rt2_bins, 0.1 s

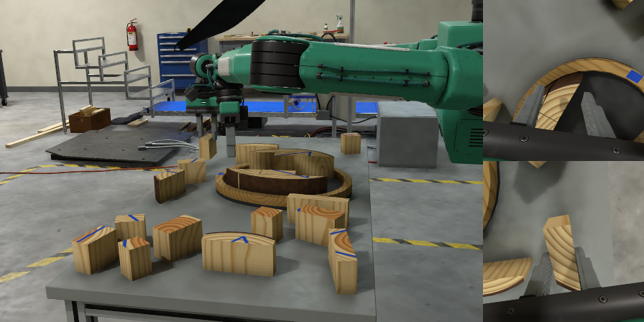R 778 -119 85, -1 0 -100, 100 5 -1, 30. L 630 120 106, -7 21 -97, 31 -92 -22, 50. Camera 243 1321 441, 28 -92 -27, -96 -28 -3

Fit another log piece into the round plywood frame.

0 118 133 139 127 133 157 255 149 135 128 122 125 160 140
